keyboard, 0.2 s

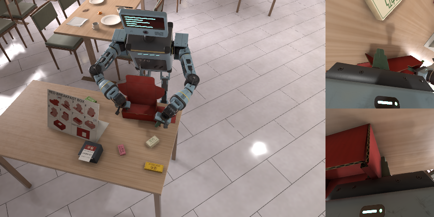R -298 1390 1207, 6 92 38, -99 0 15, 9. L -49 1357 1015, -46 88 7, -87 -47 15, 0. Base. Camera 1410, 0 76 66, 100 0 0

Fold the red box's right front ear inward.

R> x9 L> d15 f7 w29 i1 j4
